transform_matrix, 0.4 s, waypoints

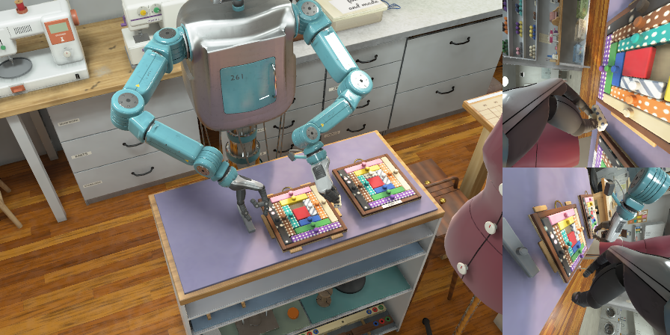R 580 -142 126, 58 1 -81, 0 100 0, 22, tips 15 21 125, 15 73 125, 6 43 74. L 580 126 89, 20 53 -82, -94 35 1, 4, tips 15 -32 125, 16 -58 125, 7 -44 66. Base. Camera 1480 -440 1293, -67 21 -71, 34 94 -3
right matrix: -0.815 -0.002 0.579 0.580 0.001 1.000 0.005 -0.142 -0.579 0.005 -0.815 0.126; gripper: 0.022; thumb: 0.015 0.021 0.125; index: 0.015 0.073 0.125; middle: 0.006 0.043 0.074
left matrix: -0.294 -0.935 0.196 0.580 -0.769 0.353 0.532 0.126 -0.567 0.006 -0.823 0.089; gripper: 0.004; thumb: 0.015 -0.032 0.125; index: 0.016 -0.058 0.125; middle: 0.007 -0.044 0.066
base: 0.000 0.000 0.000

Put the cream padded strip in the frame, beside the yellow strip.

left matrix: -0.518 -0.780 0.350 0.562 -0.640 0.625 0.447 0.098 -0.567 0.008 -0.823 0.089; gripper: 0.000; thumb: 0.017 -0.039 0.123; index: 0.017 -0.053 0.124
